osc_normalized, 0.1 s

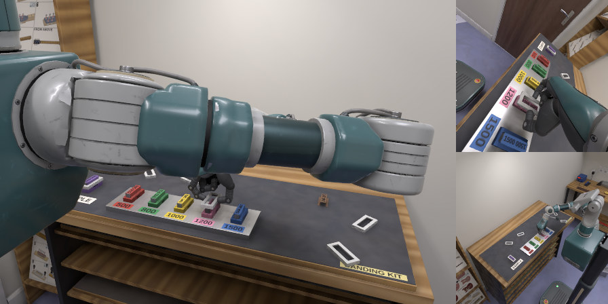R 426 -134 51, 0 0 -100, -1 100 0, 16, tips 17 25 107, 17 67 108, 6 45 64, -10 42 57, -22 41 52. Base. Camera -244 -396 456, 89 29 -36, 32 -95 1

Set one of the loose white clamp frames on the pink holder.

[0.001, 0.001, -0.015, 0.001, 0.055, -0.004, 0.99, 0.000, 0.000, 0.000, 0.000, 0.000, 0.000, 0.000, 0.000, 0.000, 0.000, 0.000, 0.000, 0.000, 0.000, 0.000, 0.000, 0.000, 0.000]
